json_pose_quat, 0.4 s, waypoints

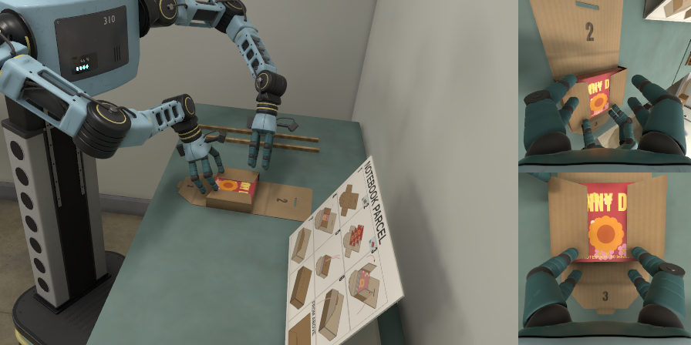R 323 190 38, 39 19 -90, 45 -89 0, 71, tips 18 -43 131, 19 44 131, -19 44 131, -19 -44 131. L 421 270 94, 26 -51 -82, 36 -74 57, 74, tips 19 44 131, 19 -46 132, -19 -48 131, -19 44 131. Base. Camera 1022 -718 801, -44 72 -54, 82 56 9
{"right": {"position": [0.323, 0.190, 0.038], "rotation": [0.051, -0.948, -0.226, -0.217], "gripper": 0.071, "thumb": [0.018, -0.043, 0.131], "index": [0.019, 0.044, 0.131], "middle": [-0.019, 0.044, 0.131], "ring": [-0.019, -0.044, 0.131]}, "left": {"position": [0.421, 0.270, 0.094], "rotation": [0.290, 0.929, 0.219, 0.071], "gripper": 0.074, "thumb": [0.019, 0.044, 0.131], "index": [0.019, -0.046, 0.132], "middle": [-0.019, -0.048, 0.131], "ring": [-0.019, 0.044, 0.131]}, "base": [0.000, 0.000, 0.000]}

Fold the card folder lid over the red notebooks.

{"right": {"position": [0.323, 0.190, 0.032], "rotation": [0.054, -0.944, -0.226, -0.235], "gripper": 0.072, "index": [0.019, 0.044, 0.132], "middle": [-0.019, 0.043, 0.131]}, "left": {"position": [0.514, 0.310, 0.094], "rotation": [0.291, 0.929, 0.219, 0.070], "gripper": 0.073, "index": [0.019, -0.044, 0.131], "middle": [-0.019, -0.044, 0.132]}}
